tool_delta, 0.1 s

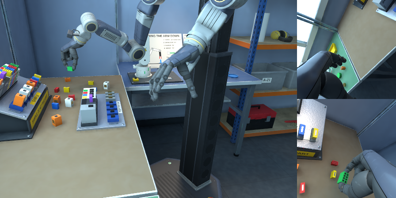R -367 300 1044, -1 100 0, -94 -1 35, 10, tips 15 30 124, 16 66 125, 7 44 64, -10 41 57, -22 41 52. L 79 241 577, 8 92 -38, 98 0 19, 96, tips 15 12 123, 21 -106 124, 4 -106 125, -13 -107 122, -28 -104 102. Base. Camera 1244, 1 40 91, 100 -3 0

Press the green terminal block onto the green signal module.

R521455498501500482490t504533485i506466484m500501498r499501499l500500499 L500500500500500500500 B500500500
